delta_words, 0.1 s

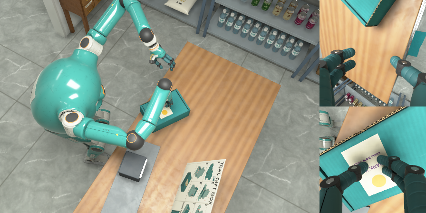R 73 1471 748, 0 100 8, 100 0 7, 18, tips 0 -16 145, 12 15 146, -12 24 149. L 92 1391 940, 48 85 -23, -76 53 37, 60, tips 0 39 145, 12 -37 147, -12 -38 146. Base. Camera 1572, 4 89 45, 100 -4 0

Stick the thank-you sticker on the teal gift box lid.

R left 3 up 28 near 7 ccw 1 tipright 1 open 29t500483500i500517500m500515498 L right 0 tipaway 0 open 1t500500500i500500500m500499500 B500500500
